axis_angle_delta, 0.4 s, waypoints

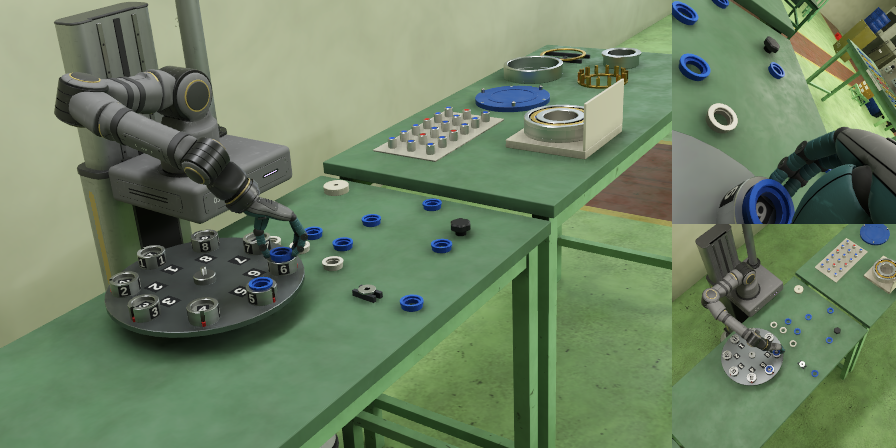R 454 -157 88, 0 0 -100, 70 71 0, 35, tips 13 14 104, 20 62 105, 6 62 105. Base. Camera 1504 -1183 783, -61 68 -41, 77 63 -9

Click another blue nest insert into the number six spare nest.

position: -0.1 0.0 0.6; rotation: -0.57 0.82 0.00 0.1; gripper: 4.1; thumb: 0.0 -0.3 0.0; index: 0.0 0.3 0.0; middle: 0.0 0.3 0.0
base: 0.0 0.0 0.0
